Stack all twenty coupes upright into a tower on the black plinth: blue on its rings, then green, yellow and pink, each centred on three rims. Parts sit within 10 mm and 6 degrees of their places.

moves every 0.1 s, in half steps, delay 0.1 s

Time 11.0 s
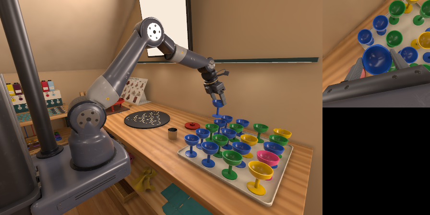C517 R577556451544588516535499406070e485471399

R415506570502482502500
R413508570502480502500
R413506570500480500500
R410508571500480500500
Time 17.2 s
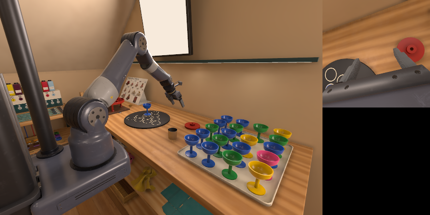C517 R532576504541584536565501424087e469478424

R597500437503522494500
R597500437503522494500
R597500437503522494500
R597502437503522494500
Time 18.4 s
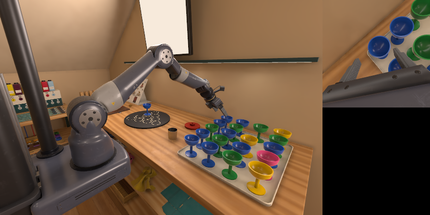C517 R596578464561577516525500403087e497492412

R594500441500514496500
R590500441502512496500
R573502451502510496500
R552500465500506496500
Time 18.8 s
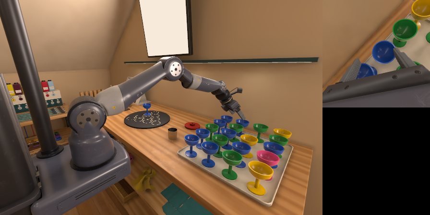C517 R618579451564576510514501401087e509507407

R524498482
hold
hold
R498498500
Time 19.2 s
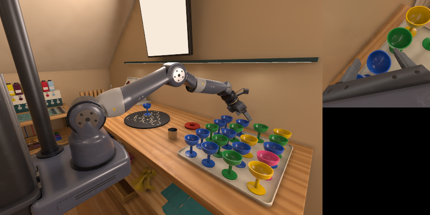C517 R622579448565575509513500401087e511510406

R500500500
R500516500
R500530500
R498536500500502500500
R498530500500502500497
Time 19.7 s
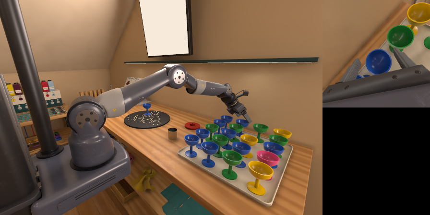C517 R622583449565575509513500401087e512513406

R498520498
R498508498
R498502498
hold
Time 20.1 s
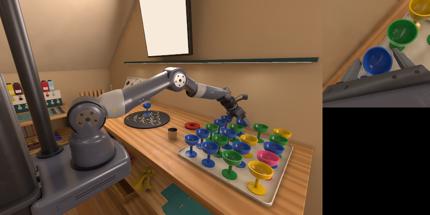C517 R622587449565575508512500401084e512515407

hold
R498498500500500500481
R498500500
hold
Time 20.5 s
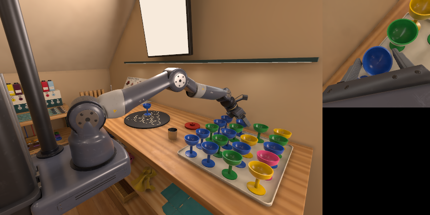C517 R622588449565575508512500401077e512516407

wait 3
R498498498500500500494
hold
R496498498
hold
hold
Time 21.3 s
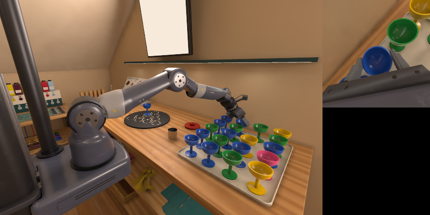C517 R622588449565575508512500401070e512515407

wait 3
R498476500500498500500
R498450500
R498420498
R496404500
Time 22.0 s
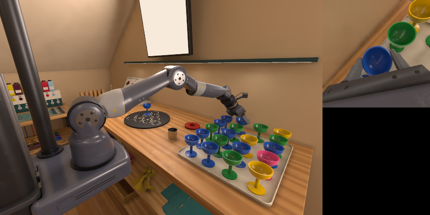C517 R622583449565575509513500401070e511512406

R489394505
R479396510
R462406520
R444418533
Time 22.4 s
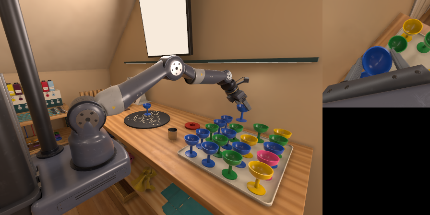C517 R620561450565575509513500401070e507502405

R429438543
R419460550
R412484551
R410498553
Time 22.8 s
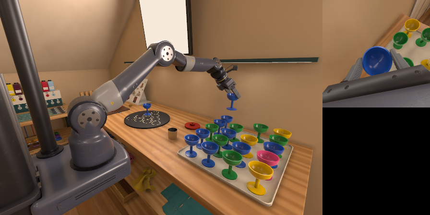C517 R605548459565575509513500401070e497488408

R410508555
R410512555
R410514555
R412514553
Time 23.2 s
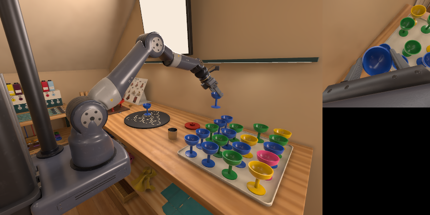C517 R586549472565575509513500401070e486480412

R412514553
R410514553
R410514555
R412514553
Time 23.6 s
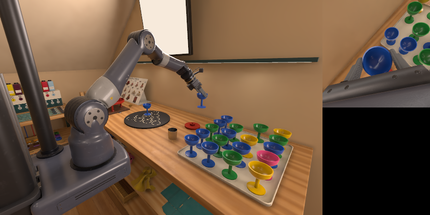C517 R564553485565575508513500401070e475477419

R410514553
R412512553
R412512553
R412514553
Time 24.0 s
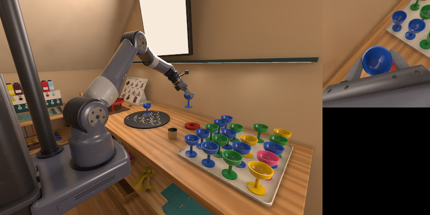C517 R547556496565575508513500401070e468478424

R412514553
R412514553
R412514553
R412514553
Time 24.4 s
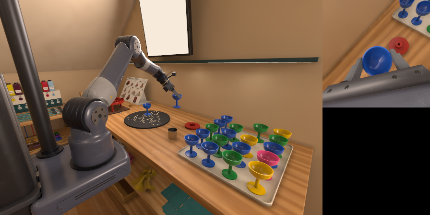C517 R527560509565576508513499401070e460481431

R412514553
R412518551
R412524551502500500500
R417532550
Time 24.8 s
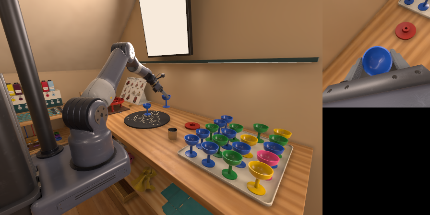C517 R508563521565576508513499401070e451487439

R425546545
R434556540
R457556526
R481546510
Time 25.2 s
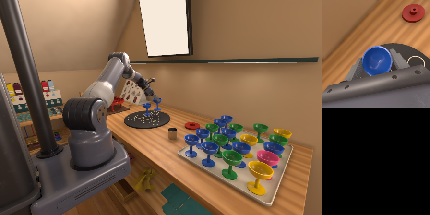C517 R491574531565576508513500401070e443499447

R494526501
hold
hold
hold
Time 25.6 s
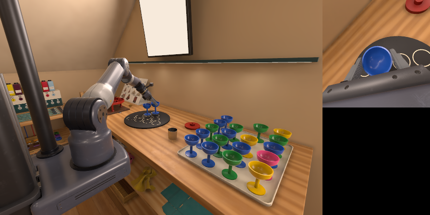C517 R488580533565576509513500401070e442503450

hold
hold
R502496496
hold
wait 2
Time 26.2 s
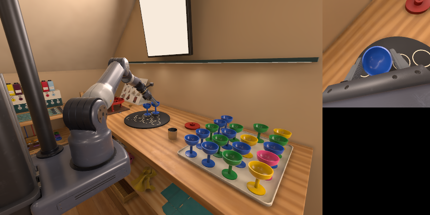C517 R489580533565576509513500401070e442503449

R496508498
R494520497
R494524497
R496520498
R498514496
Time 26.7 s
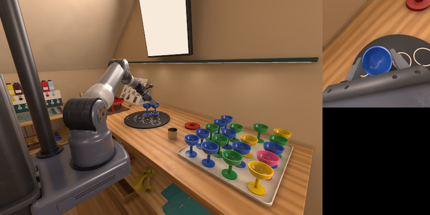C517 R488584533565576509513500401070e442506451

R500508496500500500514
hold
hold
hold
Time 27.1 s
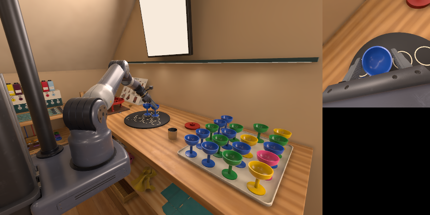C517 R488586533565576508513500401084e442506451

hold
hold
R500474496
R505452488
R520446462502500504500
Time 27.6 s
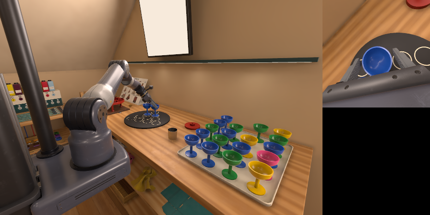C517 R488584533565576508513500401084e442505450

R537454431499500508503
R547468412499500510500
R552486407499498514500
R552498405496498516500
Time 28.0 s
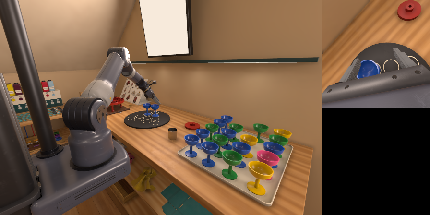C517 R495575521561579509514500401087e446489441

R552502405496500516500
R550504405496498518500
R550504405498498518500
R552504405498498520500
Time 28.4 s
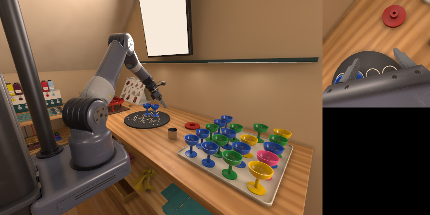C517 R506575500551586508515500401087e454476429

R552504405496498520500
R552504405496498520500
R550504405496498520500
R552504403496498522500
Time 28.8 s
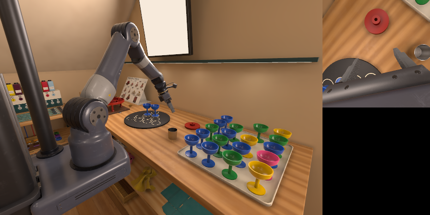C517 R517577480538592507517501401087e463469418

R550504405496498520500
R550502407494498519500
R550502407494498519500
R552504407496498518500
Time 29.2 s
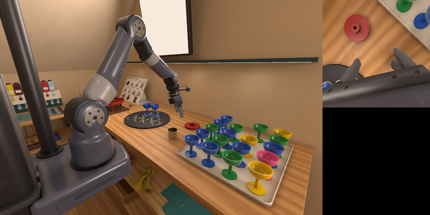C517 R529578459523597505519500402087e471467407

R550504405496498518500
R550504405496498516500
R552504407496498516500
R552502407497498514500
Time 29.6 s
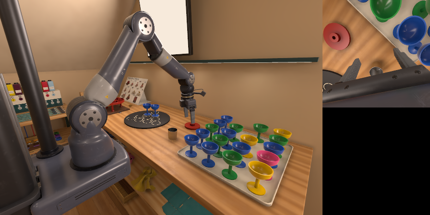C517 R541579437509600503520501402087e482468397

R549502411497498512500
R538502425497500508500
R528502447498500504500
R513500473498500502500
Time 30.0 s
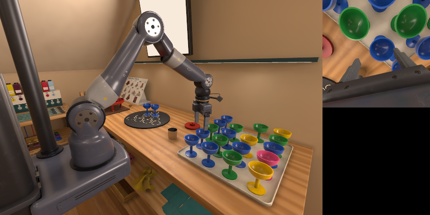C517 R550579420501600501521501402087e488470391

hold
hold
hold
hold
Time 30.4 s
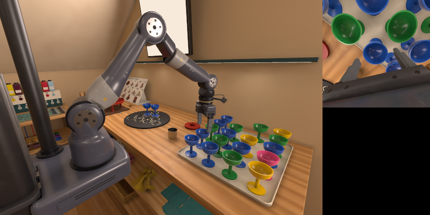C517 R552580417500600500521500402087e489470390

hold
R498500500
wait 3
R496514502
R496532502
R496536502
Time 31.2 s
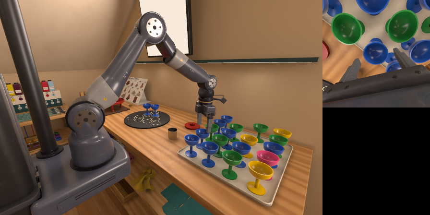C517 R552582418500600500521500402087e491472391

R498532500500498500497
R498522500
R498510498
hold
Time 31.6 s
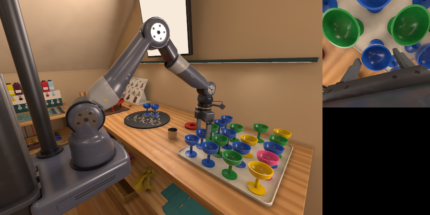C517 R552588418500600500522500402084e493474392

hold
R500498500500500500481
R500500500
hold
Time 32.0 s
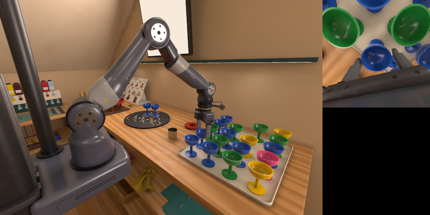C517 R552588418500600500522500402076e493474392

hold
hold
R498500498500500500493
R498500498500500500504
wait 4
R498478498500502500500
R496450498
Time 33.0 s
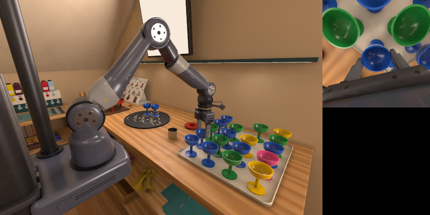C517 R551588418500600500522500402071e493474392

R498420500
R496400502
R489394511
R477400524500498500500
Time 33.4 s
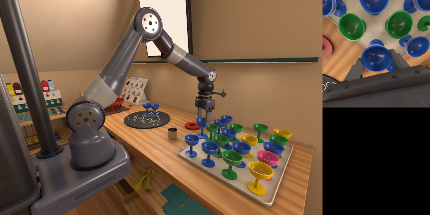C517 R551567419500600500521500402071e483466388

R461418546500494500500
R445444565500490500500
R436474576500488500500
R431496581500486500500
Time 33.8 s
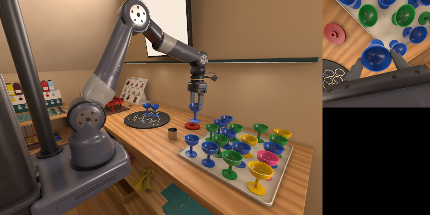C517 R542554430500600500526500404071e476461390

R431506583500484500500
R431510583500482500500
R431512583502482500500
R431512583502482500500
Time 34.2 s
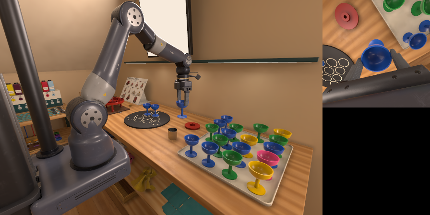C517 R525556451501600500540499408071e468461398

R431512583502480502500
R431512581500480502500
R431512581500480500500
R431512581502478500500
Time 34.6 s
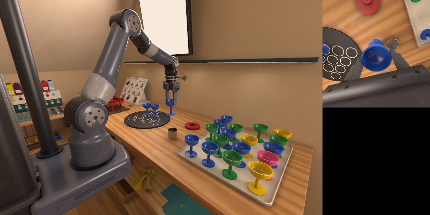C517 R512559467500600499551499414071e465463405

R431512583502478500500
R431512581502480500500
R431512581500482500500
R433512582500482500500
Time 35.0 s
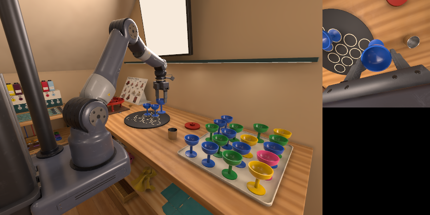C517 R496562486501600500564499424071e461467416

R431512581502482500500
R431512581502484500500
R431516581502484500500
R436524578502486502500
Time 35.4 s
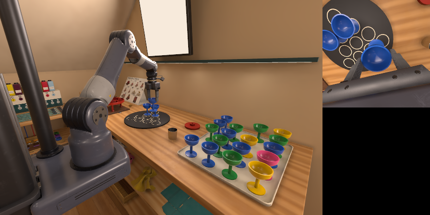C517 R481565504501600500574499433071e456475427

R443542571500490502500
R450558559500492500500
R468560535
R486550515
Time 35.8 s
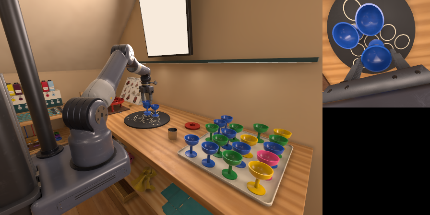C517 R469576519500600499579499438071e451488440

R498528502
R500508498502500500500
hold
hold
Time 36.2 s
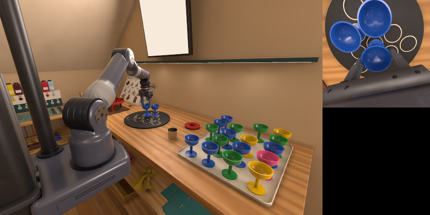C517 R468581520500600500579500438071e451492443

R500498498
hold
R500506502
R501516506
R501520506
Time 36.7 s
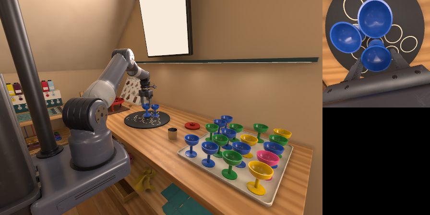C517 R468583521500600500579500438071e451493443

R502518504
R500512500
R500504498500500500513
hold
